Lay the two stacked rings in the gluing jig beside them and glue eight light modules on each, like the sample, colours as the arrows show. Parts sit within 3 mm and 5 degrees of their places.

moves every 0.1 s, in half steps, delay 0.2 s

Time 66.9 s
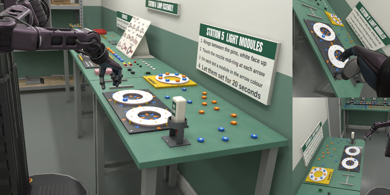C520 R473586527500600500570499572042t513512605i520567606m505567606r492534556l482533550e402534471

B557481526
B559480526
B557480525
B551482523
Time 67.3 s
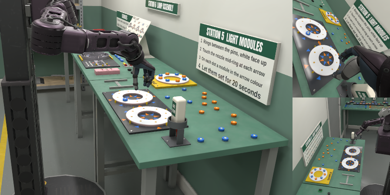C520 R503586531500600500564500577042t513512605i520567606m505567606r492534556l482533550e434534470

B543485520
B535488515
B523492510
B510497505
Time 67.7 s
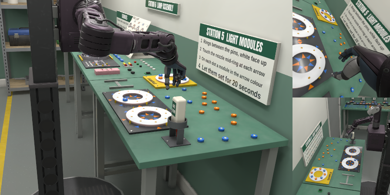C520 R529586537500600500559500581042t513512605i520567606m505567606r492534556l482533550e466534472

hold
hold
hold
hold
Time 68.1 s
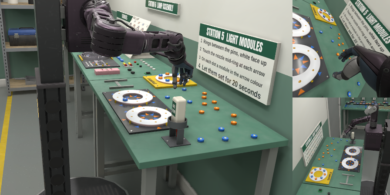C520 R533586539500600500558500582042t513512605i520567606m505567606r492534556l482533550e474535473

hold
hold
hold
R508504520
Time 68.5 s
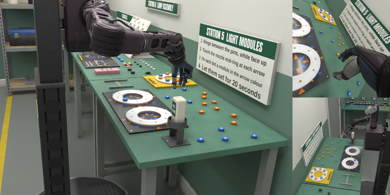C520 R534586538500600500558500582042t513512605i520567606m505567606r492534556l482533550e474535473

R517512541
R531518567500502500500
R540524583
R544528599500504500500
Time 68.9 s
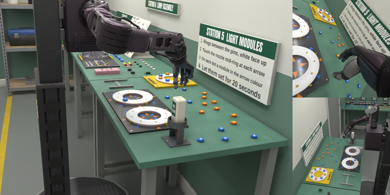C520 R536588543500600500558500582042t513512605i520567606m505567606r492534556l482533550e479533474

R544528601
R544528603
R546528603500502498500
R546528603500504498500
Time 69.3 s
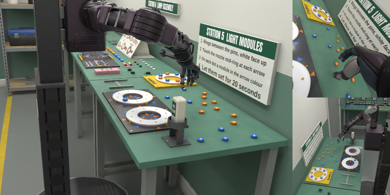C520 R545593562499600500559500580042t513512605i520567606m505567606r492534556l482533550e502527485

R546528603
R546528603500504498500
R546528601
R546528601500504498500
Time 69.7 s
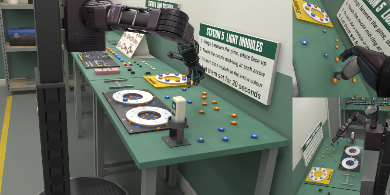C520 R554599583500600500561500580042t513512605i520567606m505567606r492534556l482533550e521527503

R544528601
R546528601500504500500
R546528601
R546528601500504498500
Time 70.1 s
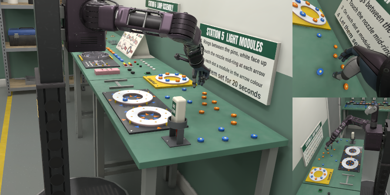C520 R564605603500600500562500578042t513512605i520567606m505567606r492534556l482533550e531532524

R544530599
R544538593500504498500
R540544581
R527548558
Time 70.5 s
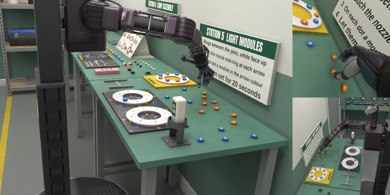C520 R573612623499600500564501577042t513512605i520567606m505567606r492534556l482533550e534538547

R515544532
R507528512
hold
hold
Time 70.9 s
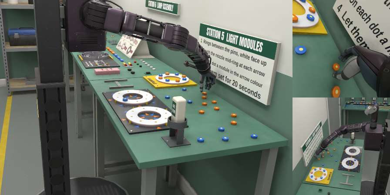C520 R578621634499600500564501576042t513512605i520567606m505567606r492534556l482533550e531547564

hold
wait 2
R496498499
hold
hold
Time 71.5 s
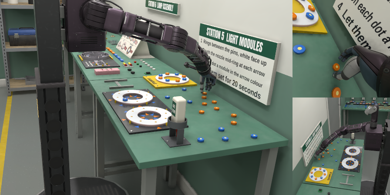C520 R578622634500600500565500576042t513512605i520567606m505567606r492534556l482533550e530549566

hold
R498510501t500512500i499488500m500488500
R498520500
R498520500t500512500i500487500m500487500
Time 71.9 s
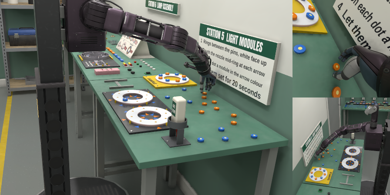C520 R578622634500600500565500576042t513512605i520567606m505567606r492534556l482533550e530549565

R498510501t500503499i500496499m500498499
R498504501t500507498i500495499m500497499r500500498l500500499
Rt501512496i499494498m500495497l500500498
Rt501513496r500500497
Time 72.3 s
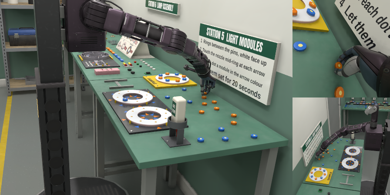C520 R578625633500600500565500576020t513523605i520555606m505555605r492534556l482533550e529551567

Rt502513496i499493498m500494498l501500498
Rr500500498l501500498
Rr500500498
Rr500500498l500500498
hold
Rt501512497r500500498l500500498
R498490501e504486499
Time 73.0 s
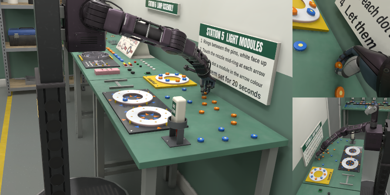C520 R578625633500600500565500576017t513524604i520554605m506554605r492533551l483533546e529552567

R498474501r500500498l500501498
R486458497500496500500
R462446489500488500500
R433452480500478500500r499501499l500501499
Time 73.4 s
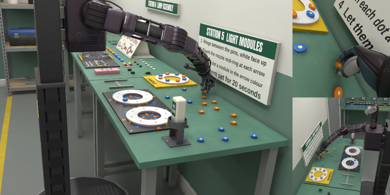C520 R578622634500600500565500576017t513524604i520554605m506554605r492533549l482533544e530549566

R410470473500470500500
R396486469500466500500e510472432
R390494470500464500500e506478442
R388498469500464502500t502512497r500501499l500501500e501490445
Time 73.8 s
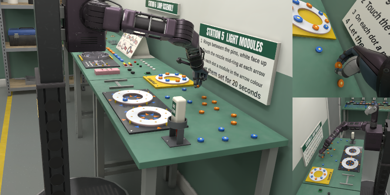C520 R564614629501600500552500586017t513524604i520554605m506554605r492534548l482534543e534541554

R388500469500462502500e498498448
R390500468500462502500e498496458
R390502468500462502500
R390500470500464500500
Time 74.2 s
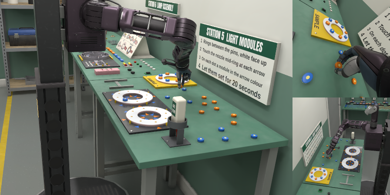C520 R543614623501600500529500596017t513524604i520554605m506554605r492535547l482535543e534538543

R388502469498462500500
R392502468498464500500
R394504469500464502500
R411510475500470502500
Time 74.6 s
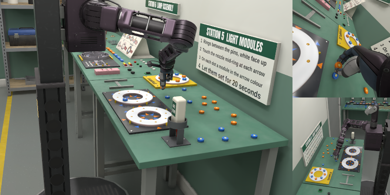C520 R521614616501600500503500600017t513524604i520554605m506554605r492535547l482535543e533539536

R438522483500478502500
R465528492500488502500
R486526499
R496518501
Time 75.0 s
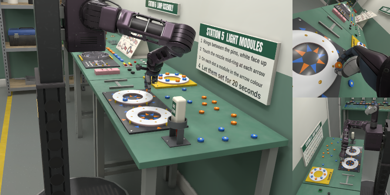C520 R506617612500600500485500599017t513524604i520554605m506554605r492535547l482535543e532543533

hold
hold
hold
R500502502t501506498i499496499m500497499r500501500
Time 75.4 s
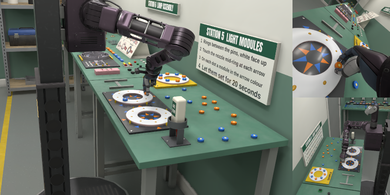C520 R505620611500600500484500599017t513524604i520554605m506554605r492535547l482535543e532546534

R501504502500498500500t499500500i500499500m500499500r500500499
Rt500498500i500502500m500502500r500499500
R500500500t500496500i500505500m500505500r500499500
Rt500490500i500512500m500511500r500500501l500500501
R500498502t500489500i500511500m500511500r500500503l500498504
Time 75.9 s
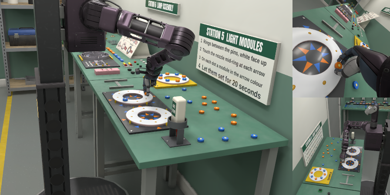C520 R505621612500600500483500599021t513522604i520555606m506555605r492535547l482535543e532545534

R500494502t500492500r500499506l500499503
R500488502l501498505e503486503
R509478498r500500503e506470499
R524472495r500500502
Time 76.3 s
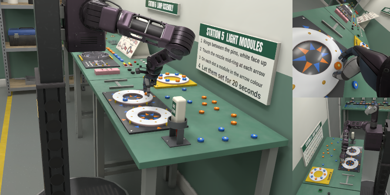C520 R505620611500600500483500599042t513512604i520567606m506567605r492534551l482534546e532545534

R552474488r500500502
R574482483498500500500i500499500l500500501
R569488485
R552494490r500500501l500500501e504456509
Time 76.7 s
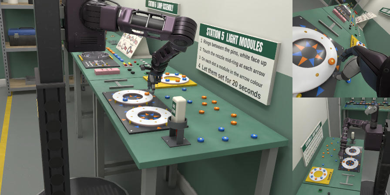C520 R513615610500600500483500599043t513511604i520567605m506567605r492534554l482533549e533537534

R539498491
R537500490e502466519
R537498492e502462527
R549498493500502498500
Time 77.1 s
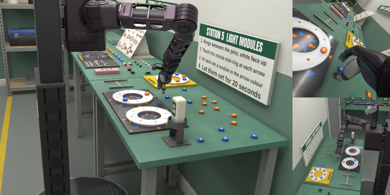C520 R524614607500600500483500599043t513511604i520566605m506567605r492534555l482533550e534526536

R564498488
R573500480
R584500475
R594500477
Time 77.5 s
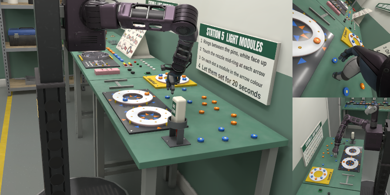C520 R535614605500600500484500599043t513511604i520566605m506567605r492534556l482533550e534527533

R602500477
R604502475
R598510476
R589520480
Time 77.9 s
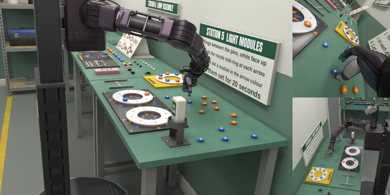C520 R555614600500600500484500599043t513511604i520566605m506567605r492534556l482533550e531538527

R563530486
R537536492
R515526497
hold
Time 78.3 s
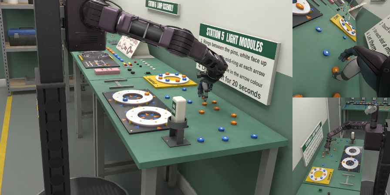C520 R570619596499600500483499599043t513511604i520566605m506567605r492534556l482533550e531547534

hold
hold
R498510501t500511500i500489500m500490500
R498520501t500512500i500488500m500488500
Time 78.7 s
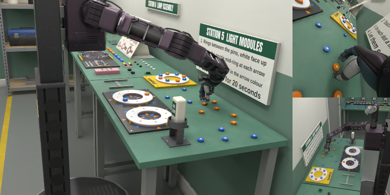C520 R572621595500600500483500599043t513511604i520566605m506567605r492534556l482533550e531550537

R498520501t500512500i499487500m500488500
R498512501m500495500
Rm500495500
Rt500503499i500498499m499499499
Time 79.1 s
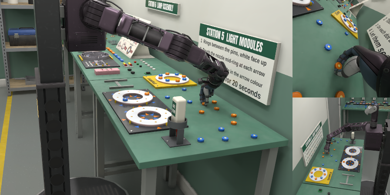C520 R572625596500600500484500599020t513522605i520554606m506556605r492534556l482533550e530552538

Rt501509497i500496498m499497498r500500498l500500498
Rt501513496i499494498m499495498
Rm500495498r500500497l501500498
Rt501512497i499493498m500494498l501500498
Rr500500498
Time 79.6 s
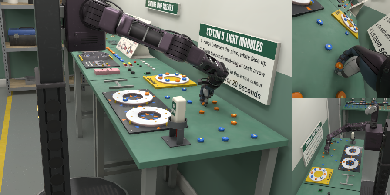C520 R572625596500600500484500599018t513524604i520553605m505555605r492534554l482533549e530552538

Rr500500498l500500498
Rr500500498l500500498
R498490500e507488497
R498472500r500500498l500500498
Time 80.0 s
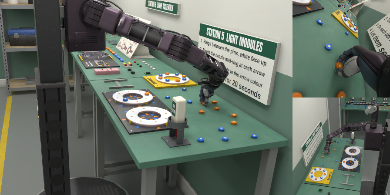C520 R572625596500600500484500599017t513524604i520553605m505554605r492533552l483533547e530552538

R485454501500496500500
R459446499500488500500
R430452494500478500500r500501498l500501499
R405470492500470500500e494466447
